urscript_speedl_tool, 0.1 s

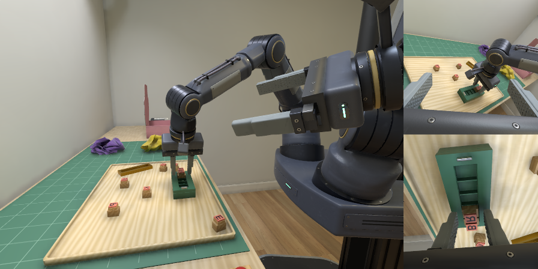R -61 229 565, -7 93 35, -98 -1 -19, 37. L 80 17 297, -78 23 58, 45 -44 78, 110. Camera 285, 0 21 98, 100 0 0

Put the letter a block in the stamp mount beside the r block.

speedl(in_tool([-0.109, 0.052, -0.042, -0.58, 0.21, 0.41]), a=5) # right
rq_move(170) # right
speedl(in_tool([0.000, 0.000, 0.000, 0.00, 0.00, 0.00]), a=5) # left
rq_move(0) # left
